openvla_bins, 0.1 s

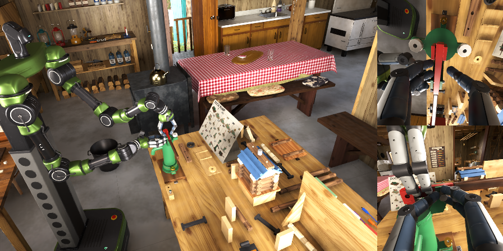R -149 79 1541, 98 -15 14, 20 51 -83, 3, tips 0 -9 145, 12 10 147, -12 13 146. L -125 44 1569, 3 86 50, 95 -18 25, 24, tips 0 22 145, 12 -21 146, -12 -19 146. Base. Camera 1190, -7 -84 -54

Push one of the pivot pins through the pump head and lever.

128 128 128 128 128 128 0 128 128 128 128 129 128 128 129 129 128 128 128 128 128 128 64 128 128 128 128 128 128 128 128 128 128 128 128
